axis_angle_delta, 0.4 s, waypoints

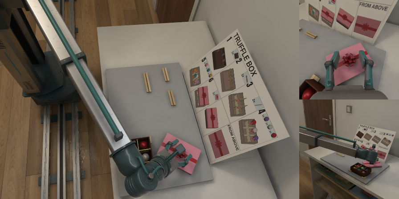R 608 -836 69, 73 42 -54, 50 -87 0, 56. Camera 388 -1014 837, 17 45 -88, 98 -18 9

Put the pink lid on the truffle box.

position: 0.0 0.0 -1.6; rotation: -0.44 0.76 -0.48 0.1; gripper: 5.5
